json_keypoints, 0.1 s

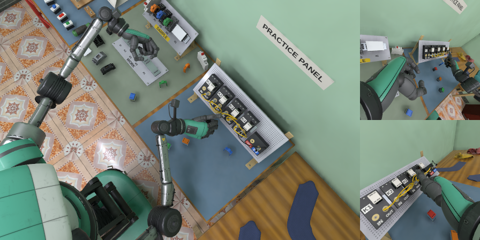R 678 -35 139, 75 14 -65, 31 -94 15, 0, tips 65 96 80, 22 54 80, 5 55 84, -12 51 78, -29 49 69. L 621 271 239, -37 -80 -47, -93 29 23, 12, tips 18 -28 106, 18 -66 108, 6 -44 74, -10 -40 66, -22 -39 60. Base. Camera 382 -212 1125, 19 23 -95, 77 -64 0
{"right": {"points": [589.0, -52.0, 216.7, 675.3, -25.5, 137.1, 681.6, -44.3, 140.1], "thumb": [64.5, 95.8, 79.7], "index": [22.2, 54.3, 79.8], "middle": [4.8, 55.4, 84.0], "ring": [-11.9, 51.2, 78.5], "little": [-29.3, 48.6, 68.8]}, "left": {"points": [665.2, 367.3, 295.5, 606.3, 275.9, 242.3, 635.7, 266.7, 234.9], "thumb": [17.8, -28.2, 106.3], "index": [17.7, -65.9, 108.1], "middle": [6.4, -44.0, 74.0], "ring": [-9.7, -40.3, 66.0], "little": [-21.6, -39.4, 59.7]}, "base": [0.0, 0.0, 0.000]}

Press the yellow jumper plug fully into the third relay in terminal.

{"right": {"points": [596.7, -51.0, 223.5, 678.4, -24.4, 139.1, 684.8, -43.2, 141.7], "thumb": [64.0, 95.6, 79.7], "index": [22.9, 53.9, 80.4], "middle": [4.8, 55.4, 83.9], "ring": [-12.0, 51.2, 78.5]}, "left": {"points": [665.3, 367.3, 295.1, 606.3, 276.0, 241.9, 635.9, 266.7, 234.5], "thumb": [17.7, -28.1, 106.3], "middle": [6.5, -44.0, 73.3], "ring": [-9.7, -40.3, 66.1], "little": [-21.4, -39.5, 59.8]}}
